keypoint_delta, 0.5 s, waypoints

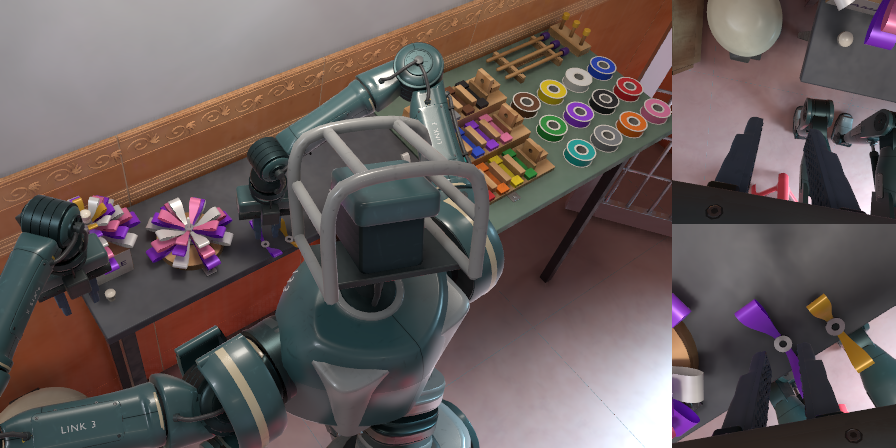R -17 1118 826, 1 100 0, 98 -1 21, 23. L -299 994 575, 0 100 1, 82 0 57, 35. Base. Camera 1943, 9 79 60, 99 -11 0

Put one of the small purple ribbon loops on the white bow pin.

R499529499500499500500499502 L500500500 B500500500
